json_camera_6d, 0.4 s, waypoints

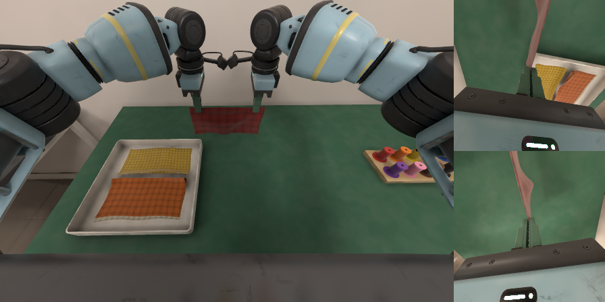R 95 -142 496, -1 61 79, 2 -79 61, 2. L -94 -144 503, 0 62 78, -2 78 -62, 2. Base. Head 0 52. Camera 481, 0 -62 -79
{"right": {"position": [0.095, -0.142, 0.496], "rotation": [-1.000, -0.021, 0.007, 0.021, -0.794, 0.607], "gripper": 0.002}, "left": {"position": [-0.094, -0.144, 0.503], "rotation": [1.000, 0.019, -0.012, -0.022, 0.781, -0.624], "gripper": 0.002}, "base": [0.000, 0.000, 0.000], "head": [0.000, 0.906]}

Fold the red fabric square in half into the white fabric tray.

{"right": {"position": [0.095, -0.142, 0.496], "rotation": [-1.000, -0.020, 0.008, 0.021, -0.794, 0.607], "gripper": 0.001}, "left": {"position": [-0.095, -0.144, 0.503], "rotation": [1.000, 0.019, -0.012, -0.022, 0.781, -0.624], "gripper": 0.002}, "base": [-0.009, 0.061, 0.000], "head": [0.001, 0.906]}
